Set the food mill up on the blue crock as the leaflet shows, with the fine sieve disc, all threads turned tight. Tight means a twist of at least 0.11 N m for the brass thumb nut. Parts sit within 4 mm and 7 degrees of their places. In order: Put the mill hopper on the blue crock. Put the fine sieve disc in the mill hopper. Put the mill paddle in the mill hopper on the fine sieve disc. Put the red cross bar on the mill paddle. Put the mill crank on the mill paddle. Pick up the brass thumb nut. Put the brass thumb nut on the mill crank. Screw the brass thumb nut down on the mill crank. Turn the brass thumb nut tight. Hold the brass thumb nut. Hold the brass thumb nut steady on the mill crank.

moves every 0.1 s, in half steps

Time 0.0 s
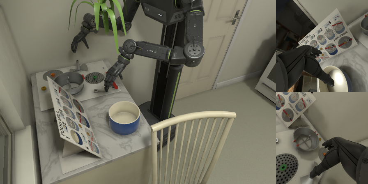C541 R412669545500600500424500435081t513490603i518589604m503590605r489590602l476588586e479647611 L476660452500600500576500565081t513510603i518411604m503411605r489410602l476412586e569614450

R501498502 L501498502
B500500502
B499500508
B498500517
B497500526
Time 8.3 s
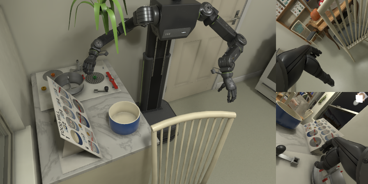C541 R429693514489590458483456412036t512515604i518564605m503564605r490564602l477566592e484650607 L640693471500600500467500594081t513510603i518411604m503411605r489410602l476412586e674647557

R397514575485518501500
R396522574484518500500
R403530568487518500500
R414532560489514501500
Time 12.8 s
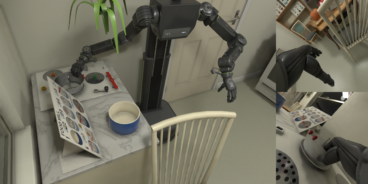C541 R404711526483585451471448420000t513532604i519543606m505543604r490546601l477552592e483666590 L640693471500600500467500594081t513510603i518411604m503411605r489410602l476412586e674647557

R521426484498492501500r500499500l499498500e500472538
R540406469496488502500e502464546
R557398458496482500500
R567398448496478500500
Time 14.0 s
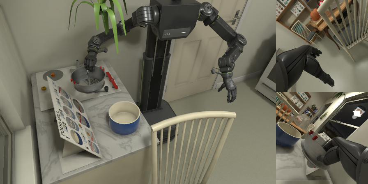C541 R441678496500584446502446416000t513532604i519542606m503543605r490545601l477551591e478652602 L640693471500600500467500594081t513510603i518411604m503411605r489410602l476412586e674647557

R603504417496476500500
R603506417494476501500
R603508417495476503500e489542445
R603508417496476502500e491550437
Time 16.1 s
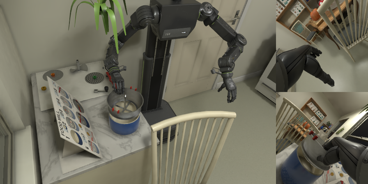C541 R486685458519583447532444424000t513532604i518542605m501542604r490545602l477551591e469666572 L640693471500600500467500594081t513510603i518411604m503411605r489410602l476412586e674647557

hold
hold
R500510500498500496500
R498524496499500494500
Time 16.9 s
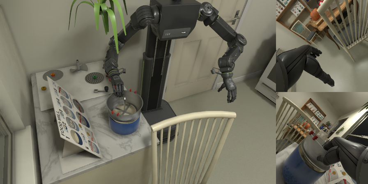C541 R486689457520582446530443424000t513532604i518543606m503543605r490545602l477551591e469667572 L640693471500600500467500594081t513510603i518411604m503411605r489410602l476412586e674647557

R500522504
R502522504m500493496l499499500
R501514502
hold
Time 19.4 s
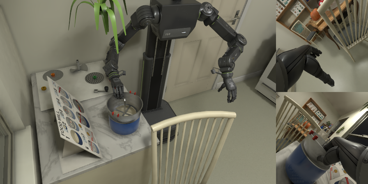C541 R486693457520582447530443424000t513532604i517542606m504543605r490545602l477550592e470668572 L640693471500600500467500594081t513510603i518411604m503411605r489410602l476412586e674647557

R503498501i498482491
hold
hold
hold
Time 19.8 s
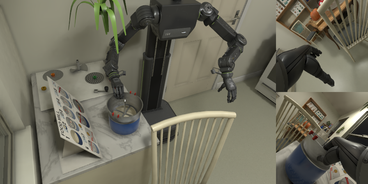C541 R486693457520582446530443424000t513532604i518543606m504543605r490545602l477551592e470668571 L640693471500600500467500594081t513510603i518411604m503411605r489410602l476412586e674647557

R502498504
hold
R501500502500498500500t502524489i498487494m500495497
Rt500509497i499495498m500498499l500499500
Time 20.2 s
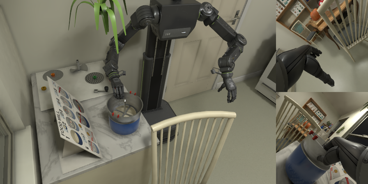C541 R486693457520582447531443424000t513532604i518543606m505543605r490545602l477551592e470668571 L640693471500600500467500594081t513510603i518411604m503411605r489410602l476412586e674647557

Rt500499500i501500500m500501500r500501500l500501500
Rt500498500i501501500m500501500r500502500l500501500
R502498504t500498500i500501500m500502500r500502500l500502500
R499488507t500498500i500502500m500502500r500503500l500502500
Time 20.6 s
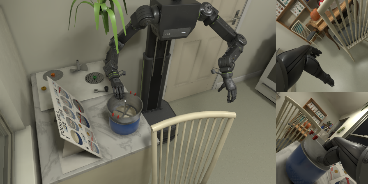C541 R486693457521582447531443424004t513529604i519545606m505545605r490547602l477553592e470667571 L640693471500600500467500594081t513510603i518411604m503411605r489410602l476412586e674647557

R498476510t500495500i500509501m500506500r500506500l500506500
R495458516t500490500i500515500m500511500r500511500l500507500
R493444520t500487500i499515499m499511500r500514500l500509500
R492436523t500492500m499511500r500509500l500508500
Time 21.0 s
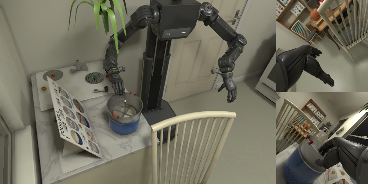C541 R485686460521582447531443424026t513519604i518559606m504556605r490559602l477561592e468665573 L640693471500600500467500594081t513510603i518411604m503411605r489410602l476412586e674647557

R492438523i499504499m499507500r500505500l499504500
R495456516
hold
hold
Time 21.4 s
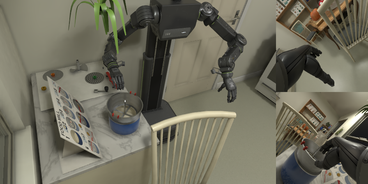C541 R484679462521582447531443424032t513517604i517562605m503561605r490562602l477564592e466663576 L640693471500600500467500594081t513510603i518411604m503411605r489410602l476412586e674647557

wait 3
R499498503
R497498504
hold
hold
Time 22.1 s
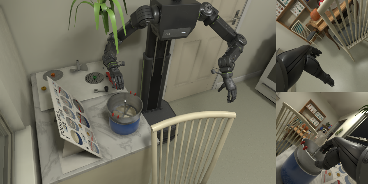C541 R484679462521582447531443424032t513517604i517562605m503561605r490562602l477564592e466663576 L640693471500600500467500594081t513510603i518411604m503411605r489410602l476412586e674647557

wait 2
Rt500497501i500504501m500497499r500499500
Rt500489502i499513502m500486489r500490496l501497499
Rt500479500i497521500m501476473r501478482l504479491
Rt500477498i496520498m502480464r502474466l506469475
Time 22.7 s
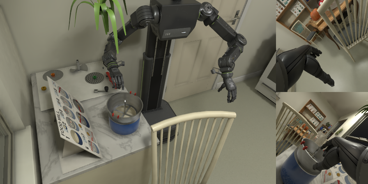C541 R484679462521582447531443424044t513503606i516578607m504542587r490546591l479551588e466663576 L640693471500600500467500594081t513510603i518411604m503411605r489410602l476412586e674647557

Rt500482498i496515497m501489470r502482463l504475463
Rt500490498m501498483r501493473l501489468
Rr500499486l500498484
Rm500500497r500500494l501500495
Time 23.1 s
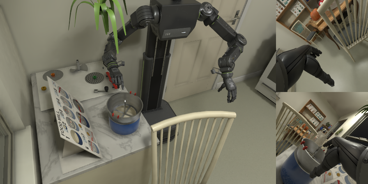C541 R484679462521582447531443424061t513489603i513589604m505537563r491534557l482532553e466663576 L640693471500600500467500594081t513510603i518411604m503411605r489410602l476412586e674647557

R496500505499504498500t500508502i500498501m500500499l501501497
R472506520501516493500t500514501i500492501
R445514536501528488500t500516501i500489501
R424518550501538486500t500511500i500489501
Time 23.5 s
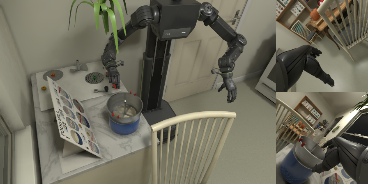C541 R478680466519581445521442421042t513504605i513579605m505537563r492534556l482533550e469663580 L640693471500600500467500594081t513510603i518411604m503411605r489410602l476412586e674647557

R418520555500542484500t500510500i500488500
R416520554501544481500t500506500i500488500
R416522554501544481500t500506500
R417522553502544483500t500510499i500494500m500500499r500500499
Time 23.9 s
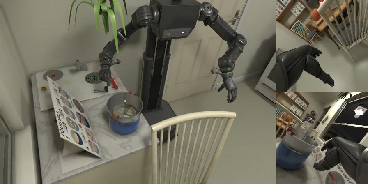C541 R464684475513580441494442419028t513512605i513567605m505537563r492534556l482533550e477663589 L640693471500600500467500594081t513510603i518411604m503411605r489410602l476412586e674647557

R417522553500544484500t500499500i500498500m500500499
R416522554502544483500t500501500i500495500
R416520554502544483500t500497500i500501500m500500501
R416520554502544483500i500501500m500500501
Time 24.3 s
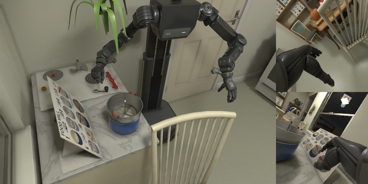C541 R449688484506580440467445423025t513513604i513564605m505537562r492534555l482533550e484663594 L640693471500600500467500594081t513510603i518411604m503411605r489410602l476412586e674647557

R416522554500544484500
R416522552500544484500
R416522552502544483500
R416520552501546481500
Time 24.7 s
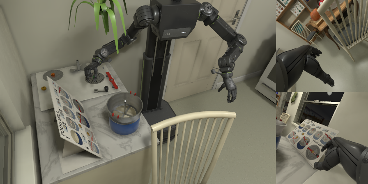C541 R435691493499580439443450435026t513513604i513565605m505537563r492534555l482533550e490666595 L640693471500600500467500594081t513510603i518411604m503411605r489410602l476412586e674647557

R416520554501546481500e527524483
R416522554502546483500e517520482
R416522552502544483500e507514483
R416520552502544483500e507520471
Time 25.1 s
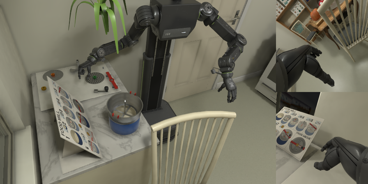C541 R420695502492580441423457452026t513513604i513565605m505537563r492534555l482533550e494669592 L640693471500600500467500594081t513510603i518411604m503411605r489410602l476412586e674647557

R415520550500544484500e509528461
R414520551502546483500
R414520551502546483500
R416520552502546483500
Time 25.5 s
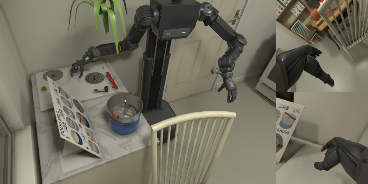C541 R406699511486582445410467474026t513513604i513565605m505537563r492534555l482533550e494674585 L640693471500600500467500594081t513510603i518411604m503411605r489410602l476412586e674647557

R416520552502544483500
R416520552502544483500
R414518551502544483500
R414518551502546483500
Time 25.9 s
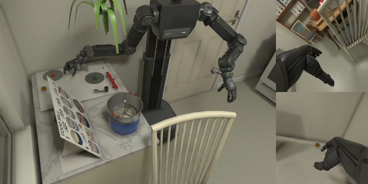C541 R391702520481584449403477497026t513513604i513565605m505537563r492534555l482533550e490677576 L640693471500600500467500594081t513510603i518411604m503411605r489410602l476412586e674647557

R415518550502546483500
R415518550502546483500
R415518550502546483500
R414518551502546483500
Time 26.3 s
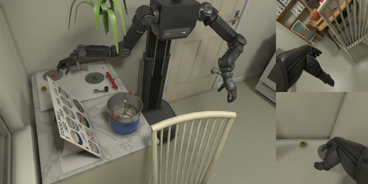C541 R377706529478586455404487523026t513513604i513565605m505537563r492534555l482533550e482676567 L640693471500600500467500594081t513510603i518411604m503411605r489410602l476412586e674647557

R414518551504544482500
R414518551504544482500
R414518551502544483500
R417516549504538486500
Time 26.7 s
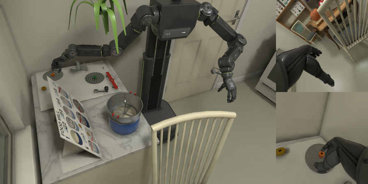C541 R362710538477589461412497547026t513513604i513565605m505537563r492534555l482533550e469670558 L640693471500600500467500594081t513510603i518411604m503411605r489410602l476412586e674647557

R425514542503532489500
R450506529
R474500514
R492496506502504499500
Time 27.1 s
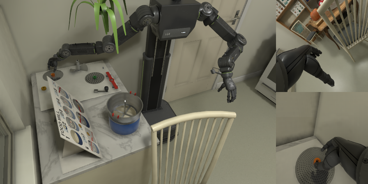C541 R354712543477591465417500556026t513513604i513565605m505537563r492534555l482533550e458661554 L640693471500600500467500594081t513510603i518411604m503411605r489410602l476412586e674647557

hold
hold
R502520499
R504540498t500503500i500497500
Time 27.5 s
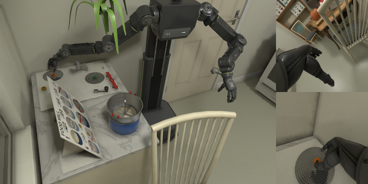C541 R354713543476591465417500556026t513513604i513565605m505537563r492534555l482533550e457660554 L640693471500600500467500594081t513510603i518411604m503411605r489410602l476412586e674647557

R504552498500498500500t500505500i500495500
R504546500t500505500i500495500
R503530501t500504500i500495500
Rt500504500i500495500
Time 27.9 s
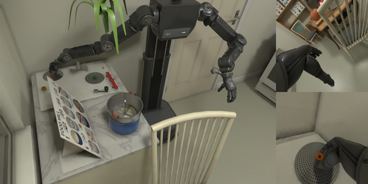C541 R354721542477591465417500556018t513518604i513560605m505537563r492534555l482533550e455658552 L640693471500600500467500594081t513510603i518411604m503411605r489410602l476412586e674647557

R501504502500502500500t500504500i500495500
Rt500504500i500495500
Rt500504500i500495500
Rt500504500i500499500
Rt500502500
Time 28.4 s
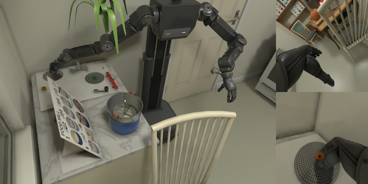C541 R354721542477591465417500556012t513522605i513556606m505537563r492534555l482533550e455658551 L640693471500600500467500594081t513510603i518411604m503411605r489410602l476412586e674647557

R501496502t500506499i501492498m500500499
R501486502t501512496i502485495m500500497r500500498l500500498
R504472500500498500500t501517494i503480493
R520452487498490501500t501512497i502487496m500500497r500500497
R544440472498478501500t501507498i501492498m500500497l501500498
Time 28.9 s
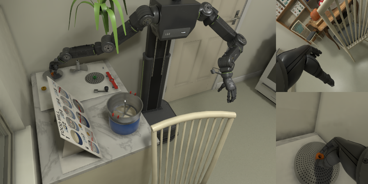C541 R355717542477591465417500555010t512523604i513554605m505537560r492533553l482533548e458661553 L640693471500600500467500594081t513510603i518411604m503411605r489410602l476412586e674647557

R568440452498466501500t501509498i501491498r500500498
R583448440500458500500t501511497i501489497m500500497r500500498l500500498
R591458433500454500500t502513497i502487496r500500498l500500498
R595462431499452498500t502515496i502485495m500500497r500500498
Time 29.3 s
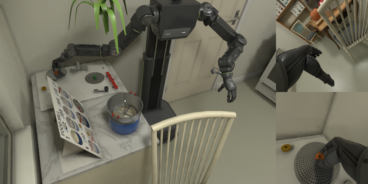C541 R367708532485591462407500536011t512522604i513554605m505537556r492533551l482533546e470671558 L640693471500600500467500594081t513510603i518411604m503411605r489410602l476412586e674647557

R595464431497452499500t503517495i503484494r500500498l500500498
R595464431497452499500t502517495i503483494m500500498r500501498
R595464431497452499500m500501498l500501498
R592464430499452498500
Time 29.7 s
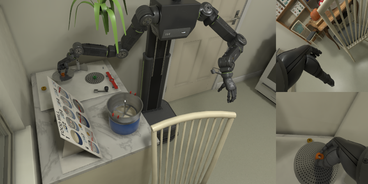C541 R384702520495591459400499510010t513522604i513554605m505537554r492534548l482533544e478675562 L640693471500600500467500594081t513510603i518411604m503411605r489410602l476412586e674647557

R592464430499452498500
R592464430499452498500r499501499l500501499
R592462430497452499500
R593462432497450499500e506498520
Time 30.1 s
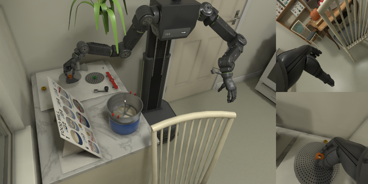C541 R399696507507591459402500482011t513522604i513554605m505538553r491535547l482535543e482677565 L640693471500600500467500594081t513510603i518411604m503411605r489410602l476412586e674647557

R592462430497452499500e487484539
R592464430499452498500r500501499e469468553
R592464430499452498500e454458554
R593464432498452496500e451458540
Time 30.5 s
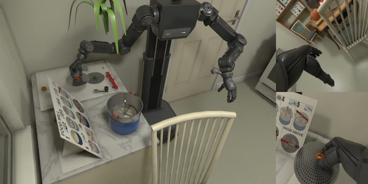C541 R415690495518591463410499456011t512522604i513554605m505538553r491536547l482535542e479673572 L640693471500600500467500594081t513510603i518411604m503411605r489410602l476412586e674647557

R593464432498452496500e453466518
R594464429499452498500e448462509
R594462429499452498500e447464494
R592462430499452498500t503518494e441458486
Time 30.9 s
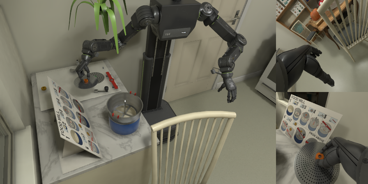C541 R431684482528591469426500433011t512522604i513554605m505538553r491536547l482535542e471667575 L640693471500600500467500594081t513510603i518411604m503411605r489410602l476412586e674647557

R592462430499452498500e438456477
R592462430499452498500e442462463
R594462429499454498500e449470448
R593462428499454498500e454474436
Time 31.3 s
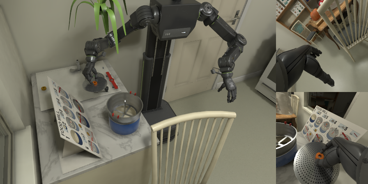C541 R447678470536591478447500415011t513523604i513554605m505538553r491536547l482535542e461661570 L640693471500600500467500594081t513510603i518411604m503411605r489410602l476412586e674647557

R593462428499454498500e444456434
R594462429500452500500e442450426
R594462429500452500500e451452417
R594464429499454498500e463460406
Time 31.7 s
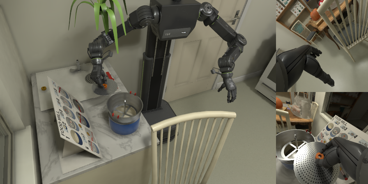C541 R464672458540591489473501404010t513523604i513554605m505538553r491536547l482535542e452654557 L640693471500600500467500594081t513510603i518411604m503411605r489410602l476412586e674647557

R595472427499454498500e473460399
R595482427497454499500e480460399
R588494432497458499500
R579504440497462499500
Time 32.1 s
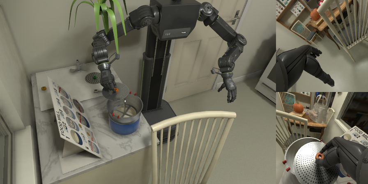C541 R480670445542591500500501400010t513523604i513554605m505538553r491536547l482535542e448647540 L640693471500600500467500594081t513510603i518411604m503411605r489410602l476412586e674647557

R567514448499466498500
R558520455497472499500
R537514471497482499500
R518506486
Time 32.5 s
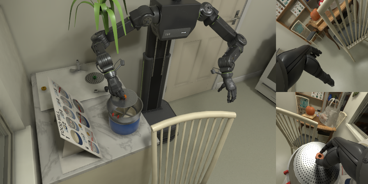C541 R490673437542591508518500402010t513523604i513554605m505538553r491536547l482535542e448643528 L640693471500600500467500594081t513510603i518411604m503411605r489410602l476412586e674647557

hold
hold
hold
hold
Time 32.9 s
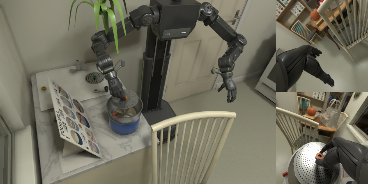C541 R491673436542591508519500402010t513523604i513554605m505538553r491536547l482535542e449643528 L640693471500600500467500594081t513510603i518411604m503411605r489410602l476412586e674647557

R501498502 L501500502
R503498501
R504498503
hold
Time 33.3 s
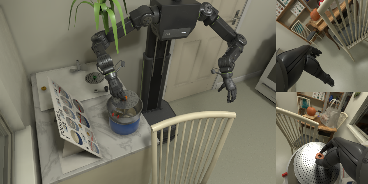C541 R491673436542591508519500402010t513523604i513554605m505538553r491536547l482535542e449643528 L640693471500600500467500594081t513510603i518411604m503411605r489410602l476412586e674647557

hold
hold
R502498504497500504500
R502500504496500505500
R502508504
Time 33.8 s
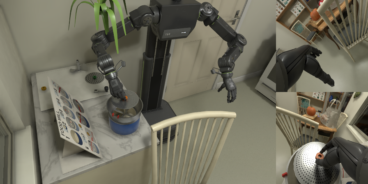C541 R491673436541591507519499402010t513523604i513554605m505538553r491536547l482535542e449643528 L640693471500600500467500594081t513510603i518411604m503411605r489410602l476412586e674647557

R502518504
R501524502
R501528502
R501540502
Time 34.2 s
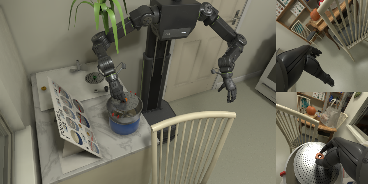C541 R491677436540591506519498402010t513523604i513554605m505538553r491536547l482535542e449644528 L640693471500600500467500594081t513510603i518411604m503411605r489410602l476412586e674647557

R502554504
R500566504
R500574504
R500576504
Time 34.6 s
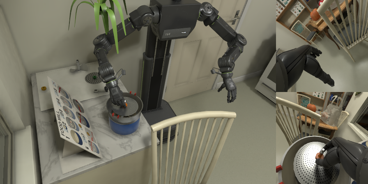C541 R491688436540591506519498402010t513523604i513554605m505538553r491536547l482535542e452649529 L640693471500600500467500594081t513510603i518411604m503411605r489410602l476412586e674647557

R502570504
R502558504
R501542502
R501524502
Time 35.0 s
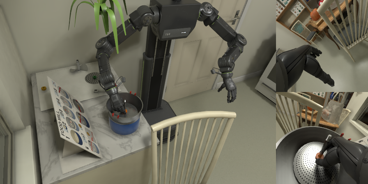C541 R491699436540591506519498402010t513523604i513554605m505538553r491536547l482535542e455653529 L640693471500600500467500594081t513510603i518411604m503411605r489410602l476412586e674647557

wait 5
R499498503
hold
hold
hold
Rt501509498i501491498
R499498503500498500500t500499500i500499500
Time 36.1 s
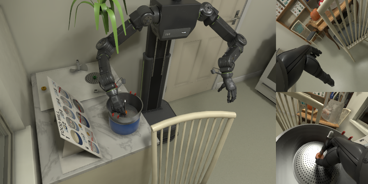C541 R491701436540591506519498402011t513523604i513554605m505538553r491536547l482535542e455654529 L640693471500600500467500594081t513510603i518411604m503411605r489410602l476412586e674647557

Ri500501500
R501498502500500500500t500498500i500501500
Rt500498500i500502500
R502498504t500498500i500503500
